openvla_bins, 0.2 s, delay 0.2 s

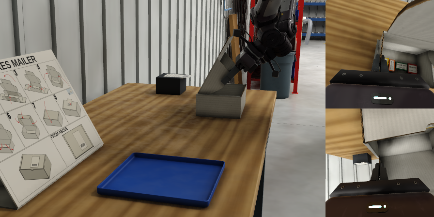R 269 -143 1756, -82 44 37, -33 17 -93, 2. L 216 -98 1561, -66 69 31, 15 -28 95, 2. Base. Camera 400, 0 -97 -23

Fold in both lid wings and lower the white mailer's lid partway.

130 133 130 133 123 141 0 131 133 128 131 127 142 1 128 128 128
